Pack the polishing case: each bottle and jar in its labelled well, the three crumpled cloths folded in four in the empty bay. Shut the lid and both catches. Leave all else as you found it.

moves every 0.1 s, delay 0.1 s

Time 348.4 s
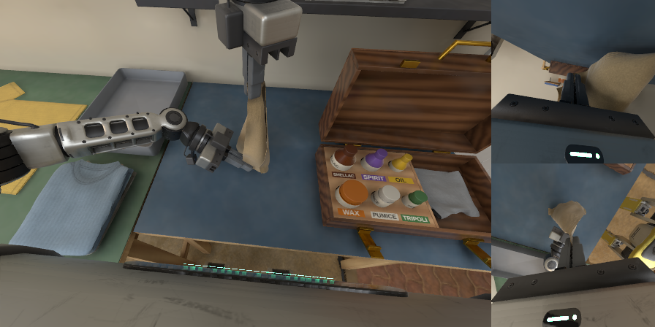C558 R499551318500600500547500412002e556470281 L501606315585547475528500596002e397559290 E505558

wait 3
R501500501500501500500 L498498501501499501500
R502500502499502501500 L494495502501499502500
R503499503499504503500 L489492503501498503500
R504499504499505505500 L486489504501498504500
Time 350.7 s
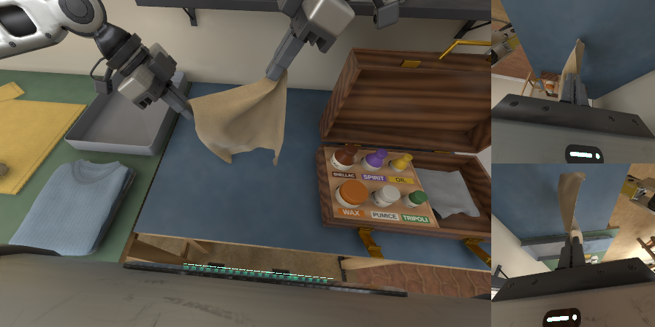C558 R508549327455590499503501400002e582478281 L467572328552585495511500599002e383527285 E505558

R502499504500505508500 L490476507501499511500
R502499503500505507500 L491475508501499512500
R502499502500504507500 L492475507501500512500
R502499503501504508500 L493475507501500511500
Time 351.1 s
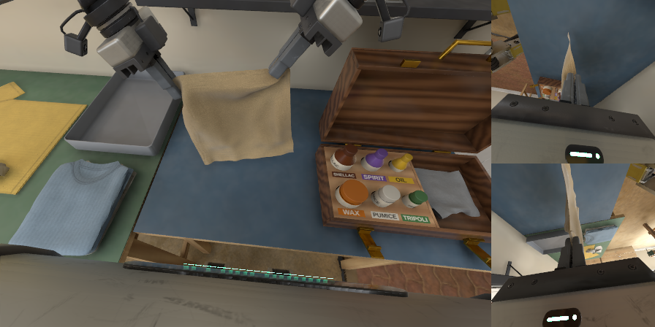C558 R509548329446584503495500400002e588481280 L463561331537593497509500600002e385521289 E505558

R502499503501503507500 L494477507501499510500e511482509
R501499502500502506500 L494480505501499509500e510483507
R501499501500502504500 L495486503501500507500
R501500501500502502500 L497491503501500504500
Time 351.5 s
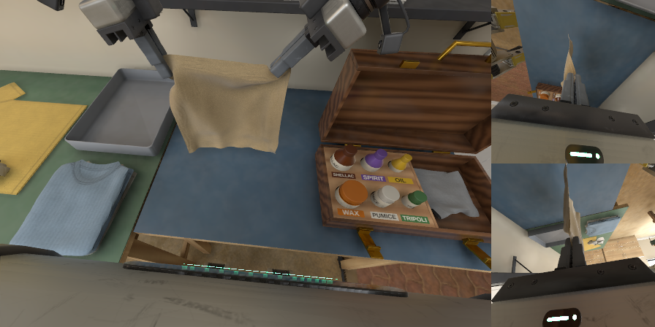C558 R509548330437578505491500400002e593484279 L460552334523597498509500600002e390514293 E505558

R501500501500501501500
hold
L499500500
hold
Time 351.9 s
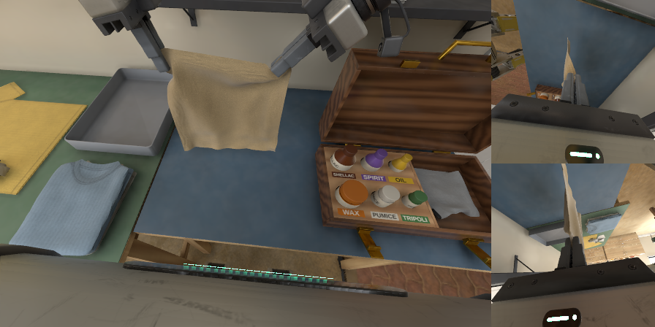C558 R509548330436576506490500400002e595486279 L460550334521598499509499600002e391512294 E505558

hold
L500500500
hold
hold
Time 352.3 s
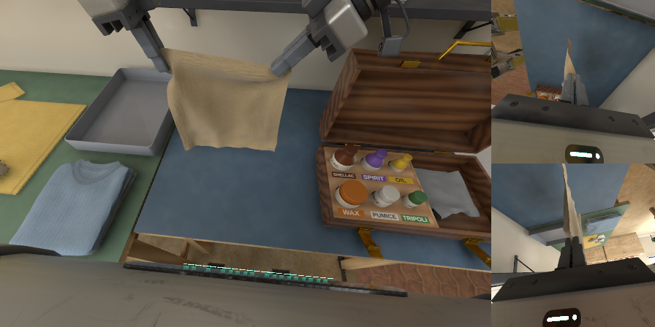C558 R509548330436576506490500400002e595486279 L460550334521598499509499600002e391512294 E505558

hold
hold
hold
hold
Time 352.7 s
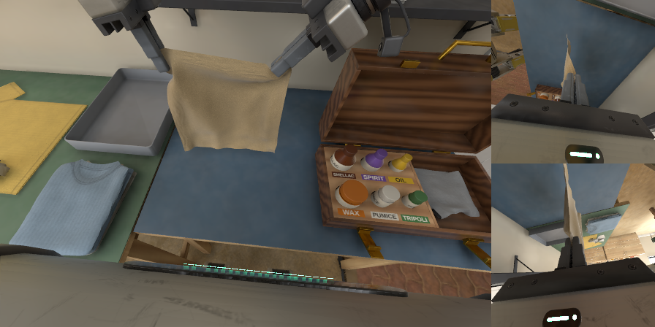C558 R509548330436577506490500400002e595486279 L460550334521598499509499600002e391512294 E505558

hold
R499501496500500499500 L498501496500500501500
R496503491500500498500 L495503491
R493505484500500497500 L491505485500500501500
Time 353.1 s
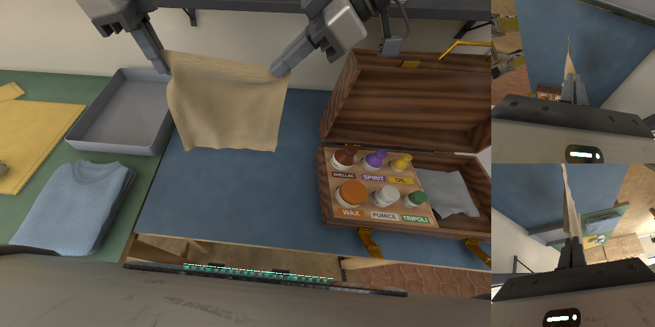C558 R509549329436577506490500400002e594485279 L459551333520598499509499600002e391512293 E505558

R490506479500500496500 L489507480500500501500
R489507476500500496500 L488508476500500502500
R489508474499500496500 L487508474499500502500
R488508473499500495500 L486508474499500502500
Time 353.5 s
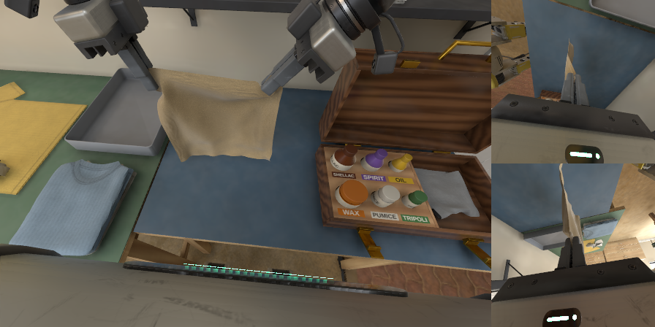C558 R504551320440580506490500400002e591480277 L455554324518598499509499600002e386514288 E505558

R488509474499500495500 L486509475500500502500
R489509476500500496500 L487510476500500502500
R491510479500500496500 L490510479499500502500
R494512486 L493512487499500502500
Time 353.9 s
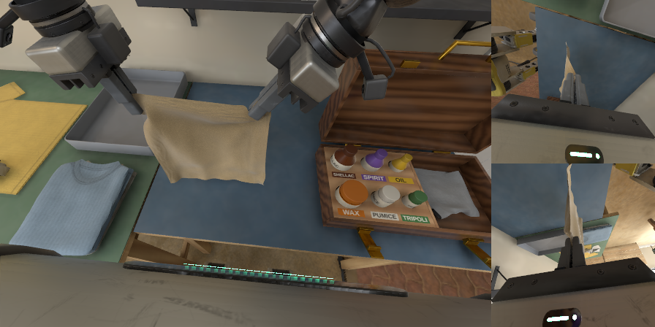C558 R499555309445584506491501400002e584473275 L449558313515599499509500600002e380517281 E505558

R497515494499500498500 L495515495e495502493
R499516502 L498516502
R501516506 L500515507
R502515510 L501515511
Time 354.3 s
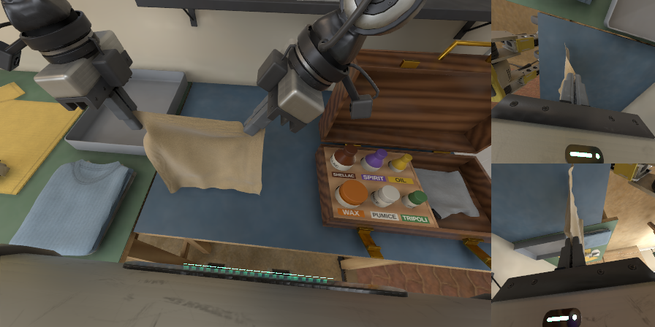C558 R498561307447585505491500400002e579472277 L448564312513599498509501600002e378518278 E505558

R502515513 L501514512
R502514514 L501513513
R502513514 L501512514
R502513513 L501513514
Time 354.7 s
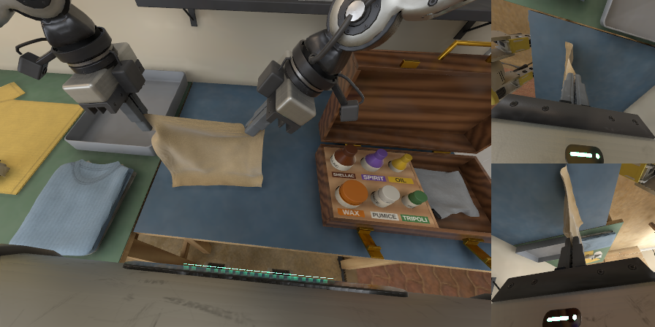C558 R498568312447585505491500400002e578477282 L448570317513599498510501600002e379520280 E505558

R502513513 L501513514
R502513514 L500513514
R502514514 L501513514
R502514514 L501513514
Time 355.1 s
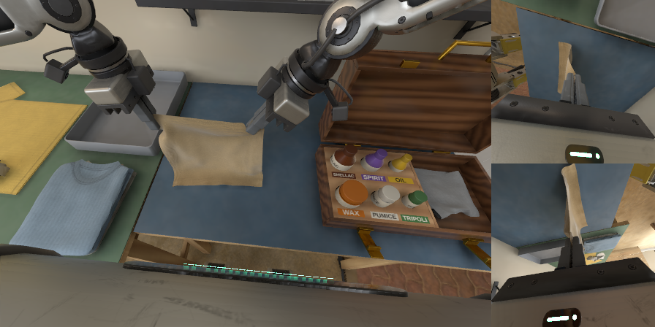C558 R499573318447585505491500400002e577481287 L449576323514599498509501600002e381522283 E505558

R502513514 L501513514
R502513513 L501513513
R502514513 L501513513
R503514513 L501513513
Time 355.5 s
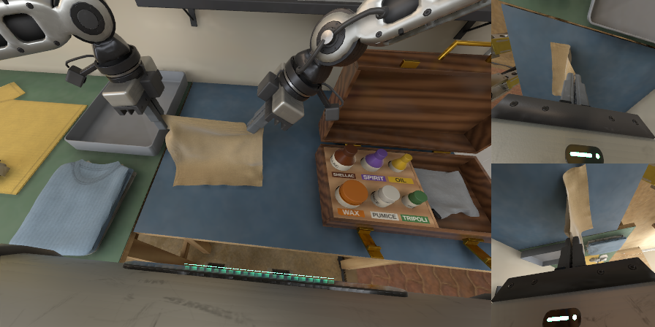C558 R499579324447585505491500400002e577487291 L449582328514599498509501600002e383524287 E505558

R503514513 L501514514
R502514513 L501514514
R502515513 L501514513e506502507
R502515513 L501514512e506500507
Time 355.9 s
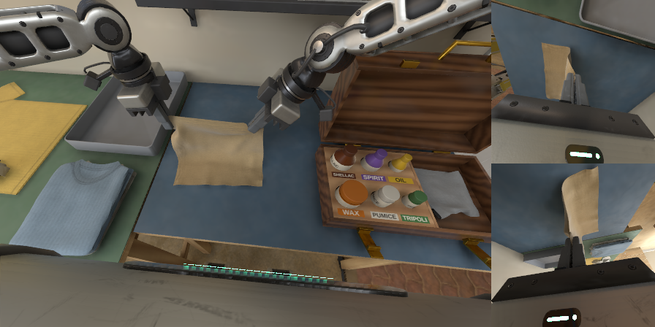C558 R500585329447585505491500400002e576493294 L450588334514599498510501600002e386526290 E505558

R502514512 L500513512e506503506
R502515511 L500514512
R502515511 L500514511
R502514507 L501514507
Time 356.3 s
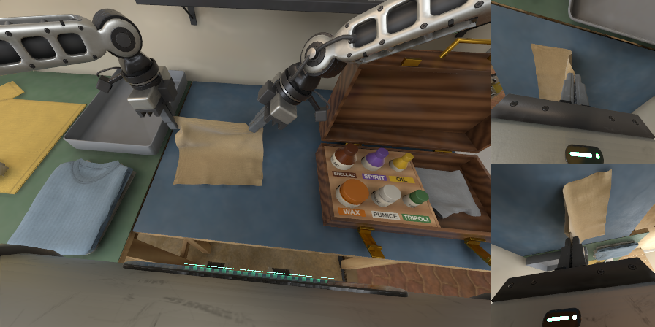C558 R500590334447585505491500400002e576499297 L450593339514599498510501600002e389527293 E505558

R501513501 L500513501
R500512493 L499511494
R500511487 L498509488
R500510485 L497509485
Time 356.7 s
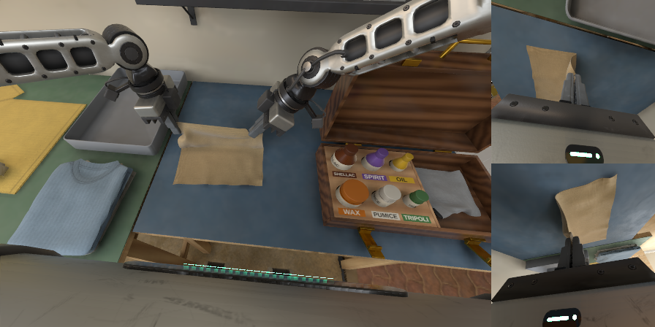C558 R500596333447585505491500400002e575503299 L450598338514599498510501600002e390529293 E505558

R499509485 L498509484
R499510485 L498509484
R499510484 L498509485
R499510484 L498510485
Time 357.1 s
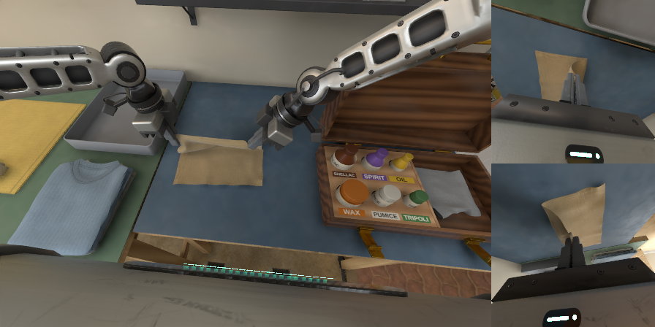C558 R500600327447585505491500400002e574502299 L449602331514599498510501600002e387530290 E505558

R500511485 L498510485
R500512486 L498511485
R499513486 L498512486
R499513487 L498512488
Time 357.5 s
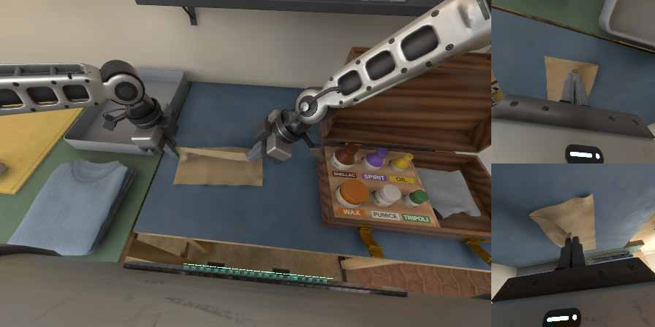C558 R499604320447585505491500400002e571502300 L449607325514599498509501600002e384532287 E505558

R500512488 L498511489
R500509491 L499508491
R500506494 L499505494
L499503497
